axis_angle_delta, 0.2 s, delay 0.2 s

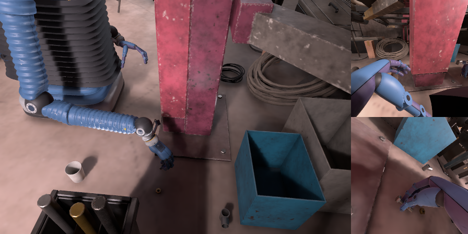R 631 -472 55, -3 1 -100, 87 -50 -3, 7, tips 14 31 144, 22 52 141, 6 54 141, -11 54 137. L 391 49 266, 27 -67 -69, -96 -22 -16, 116, tips 15 27 139, 23 -111 142, 6 -111 142, -11 -112 137. Camera 744 -1084 1011, -6 70 -72, 100 9 0

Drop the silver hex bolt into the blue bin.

right position: 0.0 0.1 0.1; rotation: 0.11 0.96 0.27 0.1; gripper: 0.0; thumb: 0.2 2.2 -0.2; index: -0.2 -1.3 -0.5; middle: 0.0 -0.6 -0.3; ring: 0.0 -0.1 0.0
left position: 0.0 0.0 -0.1; thumb: 0.0 0.0 0.0
